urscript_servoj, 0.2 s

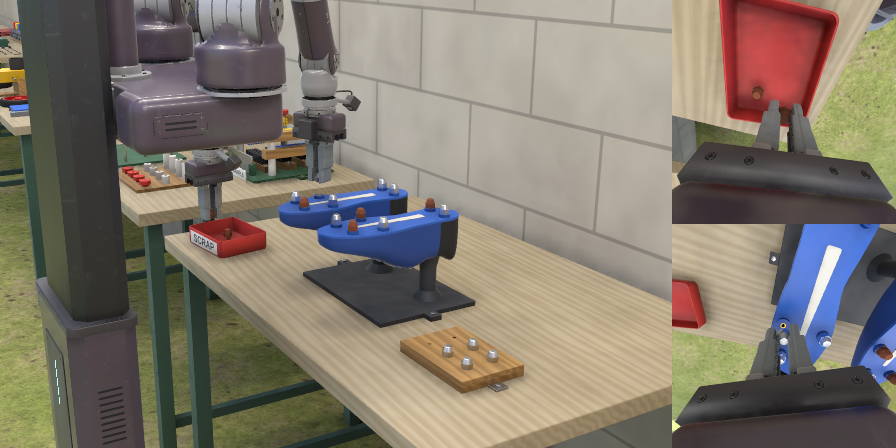R joints -47 39 45 66 1 29 -158, 349 125 217, 0 0 -100, 41 -91 0, 16. L joints 55 54 55 70 -8 1 51, 241 447 72, 0 1 -100, -99 -13 0, 16. Torso joints 933. Base. Camera -439 -1363 641, 46 84 -30, 87 -49 -1
servoj([-0.8229, 0.6847, 0.7878, 1.1568, 0.0092, 0.5128, -2.7494]) # right
rq_move(211) # right
servoj([0.9546, 0.9408, 0.9529, 1.2137, -0.1429, 0.0259, 0.8863]) # left
rq_move(212) # left
set_torso([0.933])
set_base([0.000, 0.000, 0.0000])

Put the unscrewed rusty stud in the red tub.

servoj([-0.8246, 0.7257, 0.7912, 1.1341, 0.0097, 0.4884, -2.7482]) # right
rq_move(223) # right
servoj([0.9567, 1.0256, 0.9700, 1.1118, -0.1559, 0.0226, 0.8970]) # left
rq_move(255) # left
set_base([0.000, 0.000, 0.0001])
